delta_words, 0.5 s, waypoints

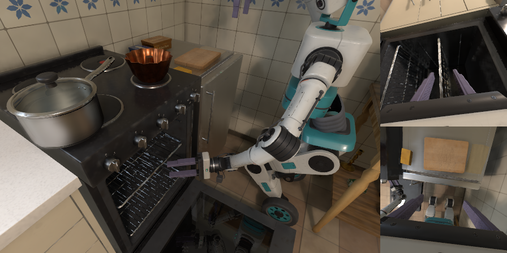R 239 140 1024, 0 100 0, 53 0 85, 128. L -63 665 525, -99 10 -8, -10 -99 0, 60. Camera 1246, 2 63 78, 100 -3 0

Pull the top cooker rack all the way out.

R right 0 tipaway 0 L left 72 down 25 away 3 tipnear 2 cw 3 tipleft 2
